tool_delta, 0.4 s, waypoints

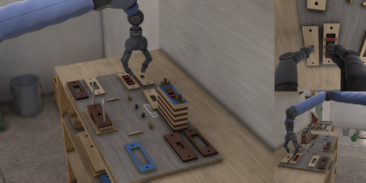R -30 944 2007, -1 100 0, -96 -1 -28, 42, tips 0 -33 177, 15 32 178, -15 31 178. Base. Camera 1025, -1 47 88, 100 3 0

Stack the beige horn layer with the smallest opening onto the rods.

R483469502501500493501t500500500i500500501m500501501 B500500500
